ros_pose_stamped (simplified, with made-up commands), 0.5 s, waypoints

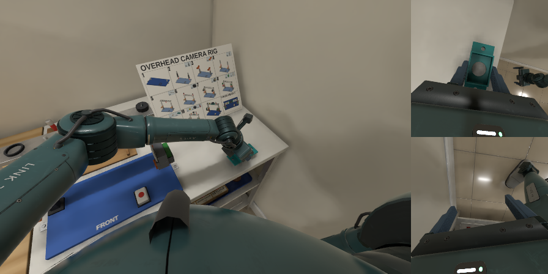R 137 -355 429, 0 -1 -100, -66 76 -1, 110. L 452 -204 818, 20 -46 -87, -91 -41 0, 49. Base. Head -9 49. Camera 107 -12 1326, 65 -10 -75, -15 -99 0
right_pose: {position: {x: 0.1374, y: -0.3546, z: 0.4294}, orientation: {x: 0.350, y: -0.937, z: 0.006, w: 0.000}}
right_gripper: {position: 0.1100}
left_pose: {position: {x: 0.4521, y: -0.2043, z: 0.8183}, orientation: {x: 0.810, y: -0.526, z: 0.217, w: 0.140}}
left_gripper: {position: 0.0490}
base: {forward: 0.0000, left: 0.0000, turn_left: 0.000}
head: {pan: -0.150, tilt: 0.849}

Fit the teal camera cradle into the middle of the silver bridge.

right_pose: {position: {x: 0.1376, y: -0.3549, z: 0.4296}, orientation: {x: 0.349, y: -0.937, z: 0.006, w: 0.000}}
left_pose: {position: {x: 0.4453, y: -0.1603, z: 1.0107}, orientation: {x: 0.807, y: -0.531, z: 0.215, w: 0.143}}
left_gripper: {position: 0.0390}
base: {forward: 0.0000, left: 0.0001, turn_left: 0.000}
head: {pan: -0.149, tilt: 0.849}
